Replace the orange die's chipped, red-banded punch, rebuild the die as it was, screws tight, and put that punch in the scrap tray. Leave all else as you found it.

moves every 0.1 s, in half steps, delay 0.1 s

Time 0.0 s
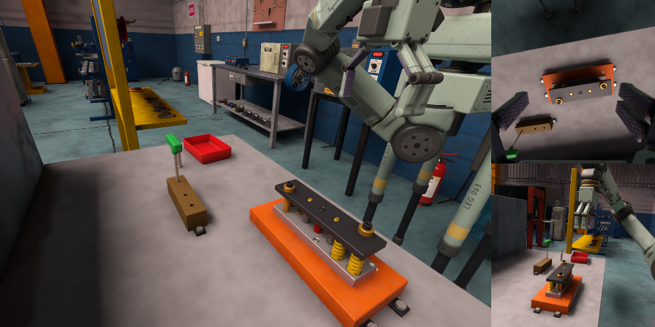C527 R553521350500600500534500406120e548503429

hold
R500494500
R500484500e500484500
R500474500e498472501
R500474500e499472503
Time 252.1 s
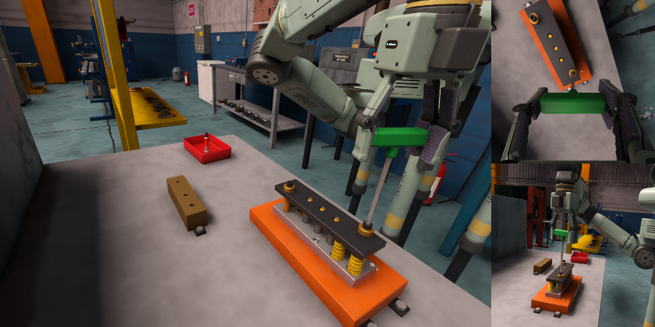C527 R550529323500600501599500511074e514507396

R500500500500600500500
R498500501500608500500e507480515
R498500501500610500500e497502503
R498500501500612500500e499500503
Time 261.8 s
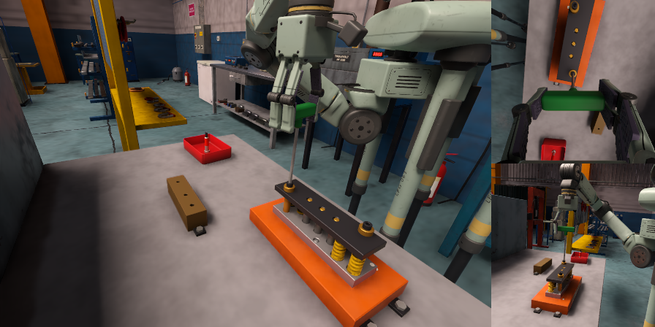C527 R524527352501600498419500441074e512501436

R500500500498614501500e497502499
R500498500498614501500e500498500
R500498500500612500500e504494501
R500498500500616500500e504494499
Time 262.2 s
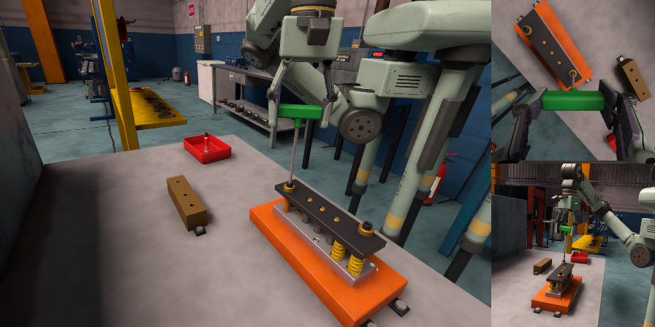C527 R524527352499600498402500519074e511501436

R502498499500614500500e503496497
R501498497500612500500e499500492
R499498498500608500500e502496493
R500500500498596501500e498502494
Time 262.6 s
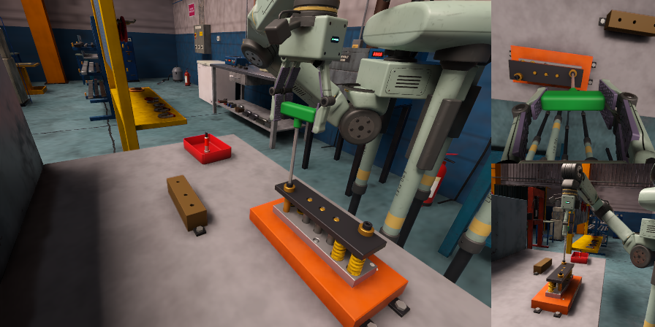C527 R524527352498600499447499585074e512501435

R500500500498576501500e502496499
R497500499499546498500
R498500501497526499500
hold
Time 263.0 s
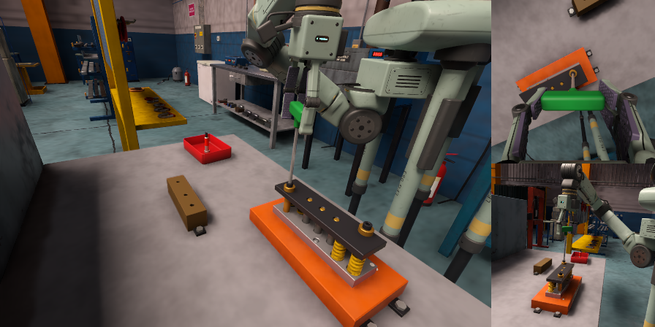C527 R525527352497600501496499600074e512500434

hold
R500500500500494500500
R500498500500484500500
R500486500498488501500
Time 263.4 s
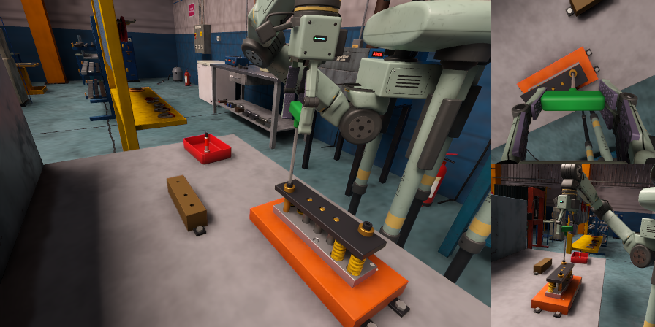C527 R524527352498600500496500600074e512500435

R498474501500494500500
R489470506501496502500
R477478512501496502500
R452492522500494500500
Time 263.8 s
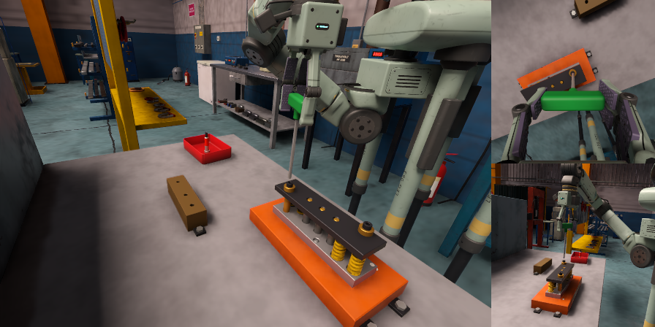C527 R524523353497600500490500599074e512499434

R431508533500492500500e483532525
R414520541500488500500e479542532
R407526545500484500500e483538539
R404528546501480502500e490530541
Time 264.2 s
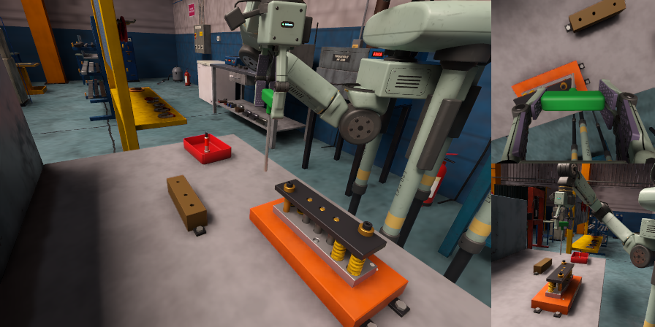C527 R510524359498600500484500599074e510505439

R404530546501476502500e493528538
R406532546501474502500e494526533
R407532545501476502500e503512535
R407532545501478502500e503508528
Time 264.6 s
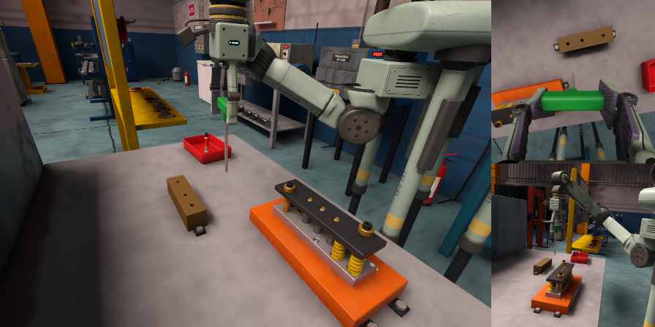C527 R489530369498600499467500594074e508512447

R406532546501480502500
R416532540501484502500e496518514
R427530534501488502500e504500511
R447520526499492503500e508490510
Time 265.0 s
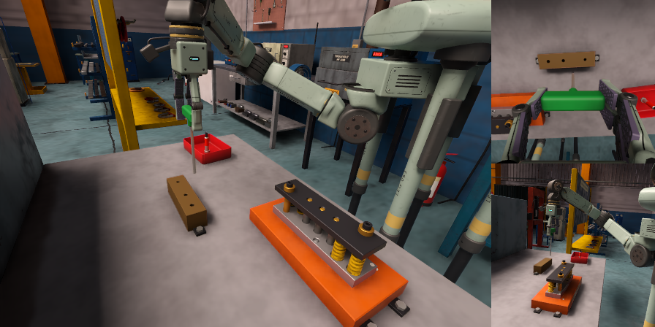C527 R472537377498600499455500589074e507515452

R467510515e501498504
R485504505
R496500501500500500500
R500498500
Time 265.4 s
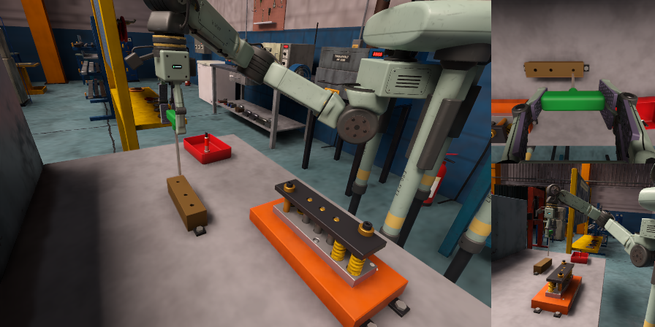C527 R462541382497600499450500587074e508514453

hold
hold
hold
R497508497
R492516494
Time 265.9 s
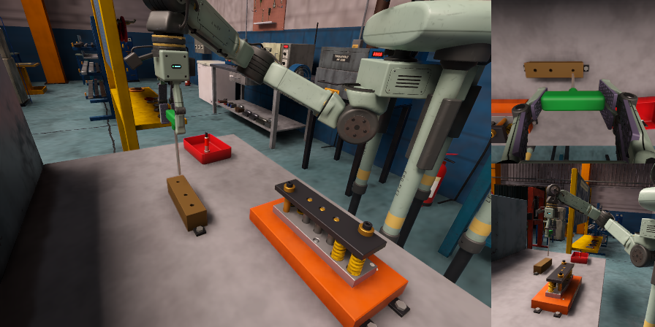C527 R462541382498600499450500587074e508514453

R492526494
R495532497
R498534501
R500534500
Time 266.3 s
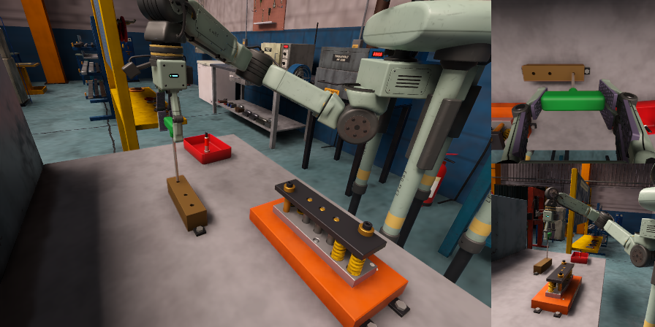C527 R460546381498600499450500587074e507517453

R500534500
R500530500
R500524500
R500520500
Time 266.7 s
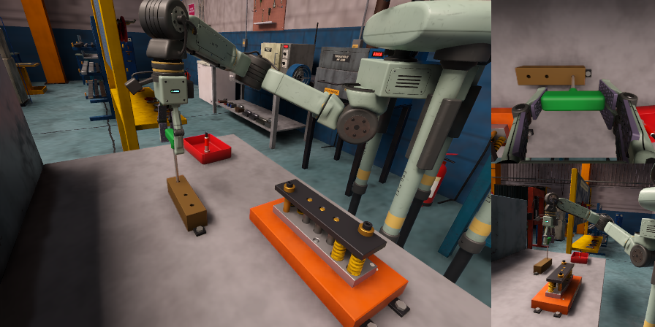C527 R460553381497600499450500587074e506520455

hold
hold
hold
R500500500502500499513
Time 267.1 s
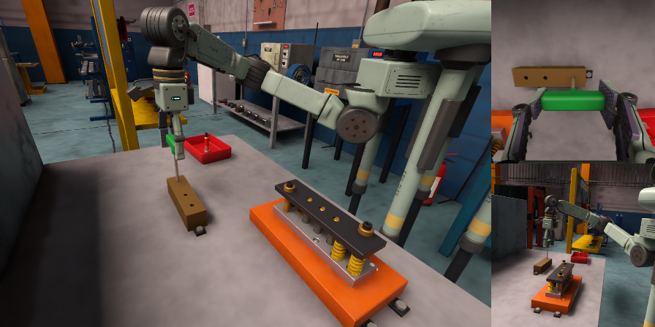C527 R460555381498600499450500587074e506522456

hold
hold
hold
hold
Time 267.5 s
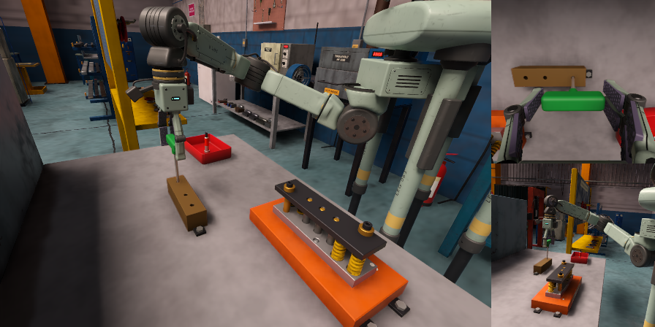C527 R460555381498600500450499587086e506521455

hold
R500494500
R500486500
R500472500
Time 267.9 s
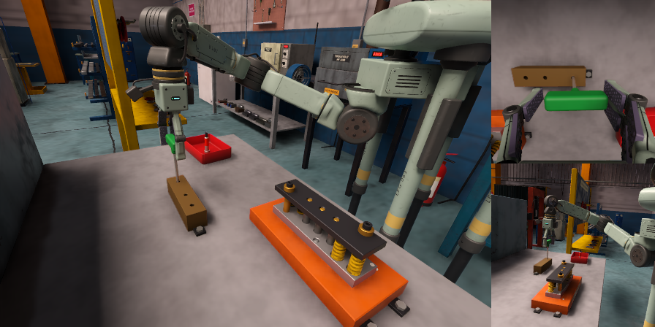C527 R460555381498600500450499587087e506521455

R500456500499500498500
R500444500
R500440500501500497500
R502450499
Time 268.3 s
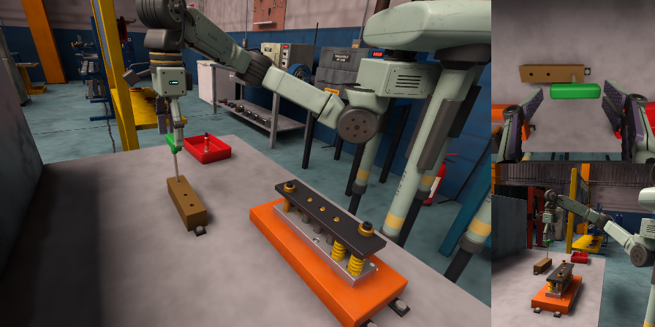C527 R460546381499600499450500587087e507517453

R502464499
R500480500
hold
hold
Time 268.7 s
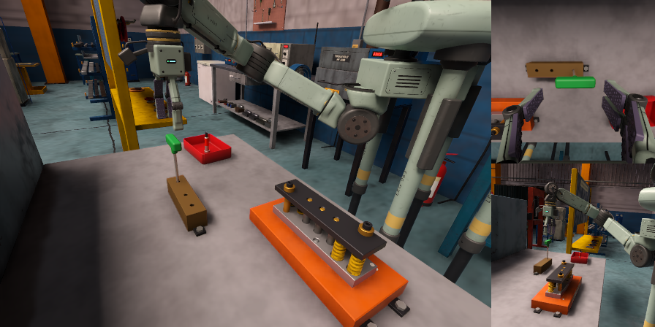C527 R460538381500600500450500587087e508513450

hold
hold
hold
hold
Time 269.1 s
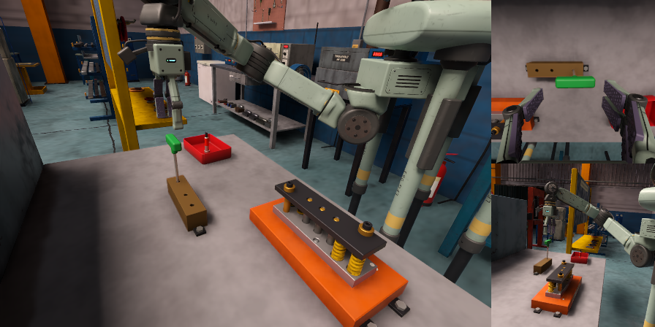C527 R460538381500600500450500587087e508513450

hold
hold
hold
hold
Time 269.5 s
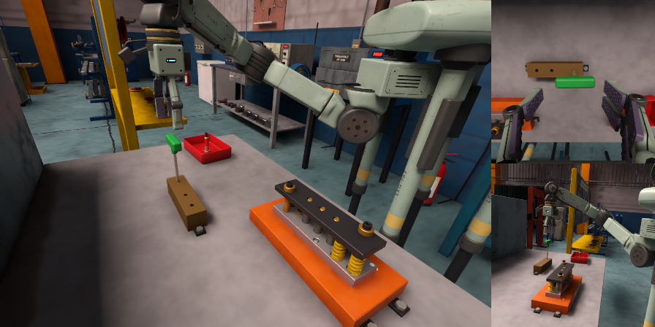C527 R460538381500600500450500587087e508513450

done
